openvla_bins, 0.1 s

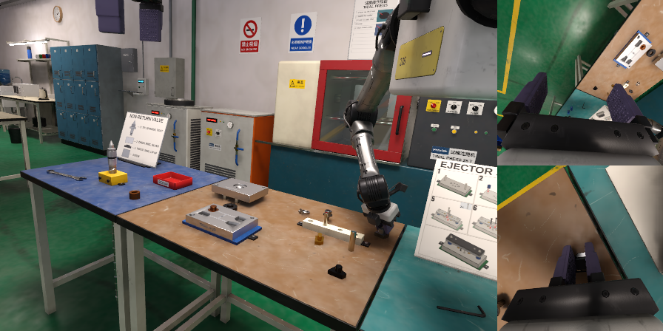R 440 195 983, 43 73 54, 59 23 -78, 18. L -189 -222 497, -9 95 29, 25 -26 93, 94. Base. Camera 439, 6 -97 -24

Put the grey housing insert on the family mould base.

128 124 127 128 128 128 1 128 128 128 128 128 128 255 128 128 128
